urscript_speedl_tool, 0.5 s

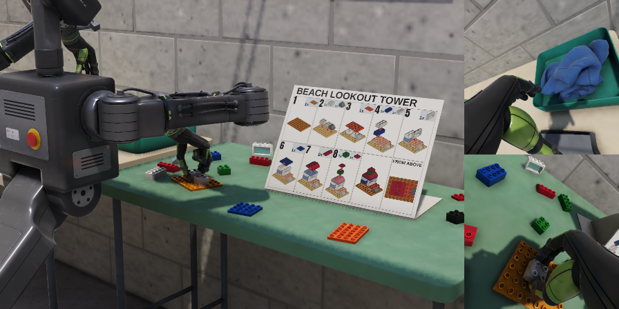R -110 534 1863, 1 100 1, 87 -1 50, 25, tips 15 27 124, 23 67 125, 7 67 125, -10 43 56, -22 42 51. L -465 315 2198, 0 100 0, -29 0 -96, 96, tips 15 12 123, 21 -106 124, 4 -106 125, -13 -107 122, -28 -104 102. Base. Camera 564, 0 25 97, 100 1 0

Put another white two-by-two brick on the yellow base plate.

speedl(in_tool([-0.002, -0.002, 0.005, 0.00, 0.00, 0.00]), a=5) # right
rq_move(227) # right
set_thumb([0.000, 0.000, 0.000]) # right
set_index([0.000, 0.000, 0.000]) # right
set_middle([0.000, 0.000, 0.000]) # right
set_ring([0.000, 0.000, 0.000]) # right
set_little([0.000, 0.000, 0.000]) # right
speedl(in_tool([0.000, 0.000, 0.000, 0.00, 0.00, 0.00]), a=5) # left
rq_move(0) # left
set_thumb([0.000, 0.000, 0.000]) # left
set_index([0.000, 0.000, 0.000]) # left
set_middle([0.000, 0.000, 0.000]) # left
set_ring([0.000, 0.000, 0.000]) # left
set_little([0.000, 0.000, 0.000]) # left
set_base([0.000, 0.000, 0.000])
